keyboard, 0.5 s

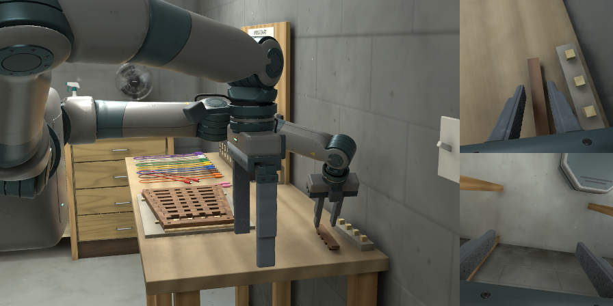R 30 287 793, 0 100 0, -21 0 98, 128. L 259 499 1528, -5 87 50, 100 0 9, 35. Base. Camera 550, 0 19 98, 100 1 0

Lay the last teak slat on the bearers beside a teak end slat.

L> a1 f17 s1
